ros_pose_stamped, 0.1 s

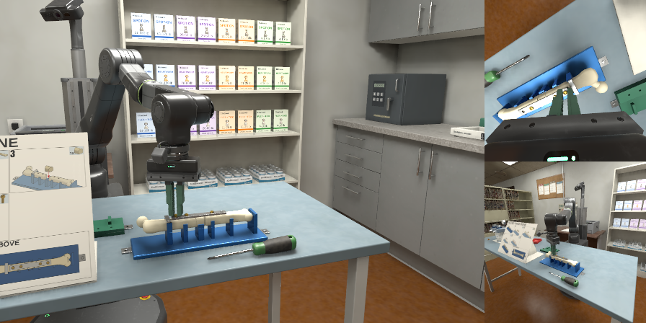R 708 205 935, 0 0 -100, -41 -91 0, 8. Base. Camera 1522 52 1227, -91 35 -21, 36 93 1
pose: {position: {x: 0.7076, y: 0.2047, z: 0.9348}, orientation: {x: -0.977, y: 0.212, z: 0.000, w: 0.001}}
gripper: {position: 0.0078}
base: {forward: 0.0000, left: 0.0000, turn_left: 0.000}

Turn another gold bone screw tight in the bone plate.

pose: {position: {x: 0.7072, y: 0.2052, z: 0.9341}, orientation: {x: -0.907, y: 0.422, z: 0.000, w: 0.000}}
gripper: {position: 0.0005}
base: {forward: 0.0000, left: 0.0001, turn_left: 0.000}
